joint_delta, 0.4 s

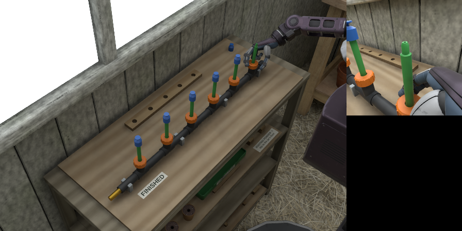R joints 81 73 -95 89 144 -48 -18, 477 -246 973, -26 66 -71, 93 37 0, 40, tips 14 18 104, 20 68 106, 7 73 106, -9 33 56, -18 33 50. Torso joints 662. Base. Camera -66 816 1960, 45 -50 -74, -74 -67 1

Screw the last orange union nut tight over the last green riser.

R496474509455504483495496t499496500i499496499m498486497r500501500l500500500 B500500499
